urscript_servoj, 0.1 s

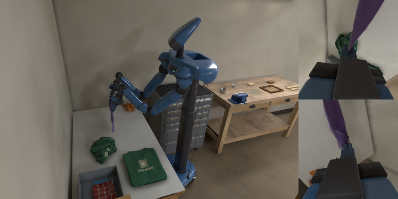R joints 16 28 110 25 -114 -90, 602 -279 312, 44 28 -86, 90 -8 43, 2. L joints -33 36 95 -18 -109 -60, 604 -43 298, 44 6 -90, -89 -10 -44, 6. Torso joints 749. Base. Camera 666 1447 1206, -23 -85 -48, -97 24 3
servoj([0.2873, 0.4896, 1.9248, 0.4399, -1.9955, -1.5762]) # right
rq_move(249) # right
servoj([-0.5689, 0.6222, 1.6597, -0.3094, -1.9098, -1.0470]) # left
rq_move(238) # left
set_torso([0.749])
set_base([0.000, 0.000, 0.0000])

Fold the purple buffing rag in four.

servoj([0.3042, 0.4953, 1.8955, 0.4558, -1.9916, -1.6032]) # right
rq_move(246) # right
servoj([-0.5788, 0.6565, 1.6376, -0.3467, -1.9420, -1.1597]) # left
rq_move(245) # left
set_base([0.000, 0.000, -0.0003])
